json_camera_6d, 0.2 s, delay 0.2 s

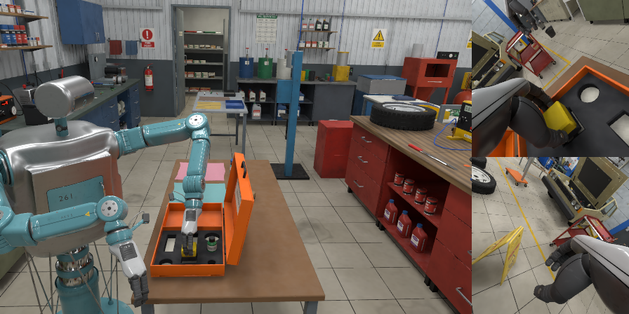R -252 347 850, -3 94 34, 55 30 -78, 41, tips 15 19 124, 21 74 126, 4 74 125. L -166 319 1176, -3 93 36, -4 -36 93, 44, tips 16 -15 124, 21 -74 125, 4 -74 125. Base. Camera 1580, 3 -94 -34
{"right": {"position": [-0.252, 0.347, 0.850], "rotation": [0.836, -0.166, 0.523, 0.548, 0.297, -0.782], "gripper": 0.041, "thumb": [0.015, 0.019, 0.124], "index": [0.021, 0.074, 0.126], "middle": [0.004, 0.074, 0.125]}, "left": {"position": [-0.166, 0.319, 1.176], "rotation": [-0.999, -0.008, -0.048, -0.042, -0.364, 0.930], "gripper": 0.044, "thumb": [0.016, -0.015, 0.124], "index": [0.021, -0.074, 0.125], "middle": [0.004, -0.074, 0.125]}, "base": [0.000, 0.000, 0.000]}

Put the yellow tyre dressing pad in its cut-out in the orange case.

{"right": {"position": [-0.252, 0.347, 0.850], "rotation": [0.836, -0.166, 0.523, 0.548, 0.297, -0.782], "gripper": 0.041, "thumb": [0.016, 0.019, 0.124], "index": [0.021, 0.074, 0.126], "middle": [0.004, 0.074, 0.125]}, "left": {"position": [-0.167, 0.339, 1.183], "rotation": [-0.999, -0.003, -0.045, -0.041, -0.356, 0.934], "gripper": 0.029, "thumb": [0.017, -0.040, 0.119], "index": [0.020, -0.058, 0.121], "middle": [0.004, -0.065, 0.123]}, "base": [0.000, 0.000, 0.000]}
